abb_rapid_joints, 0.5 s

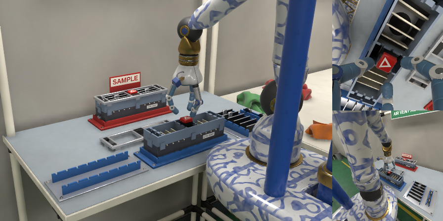R joints -32 -4 -9 134 -1 50 24, 325 110 134, 0 0 -100, 100 -2 0, 46, tips 0 -31 146, 27 15 147, -27 15 147. Torso joints 525. Base. Camera -511 832 563, 74 -57 -37, -60 -80 2
MoveAbsJ [-31.7,-4.0,-9.0,133.6,-0.7,50.1,24.3], vmax, fine, tool0;
g_MoveTo 46.1;
Set_thumb [0.0,-31.3,146.3];
Set_index [26.9,15.2,146.6];
Set_middle [-26.8,15.5,146.9];
Set_torso [525.3];
Set_base [0.0,0.0,0.0];

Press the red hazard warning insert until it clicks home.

MoveAbsJ [-31.7,-3.7,-8.9,134.2,-0.7,49.2,23.8], vmax, fine, tool0;
g_MoveTo 29.3;
Set_thumb [0.0,-23.5,147.2];
Set_index [19.6,12.0,146.6];
Set_middle [-17.5,10.0,147.0];
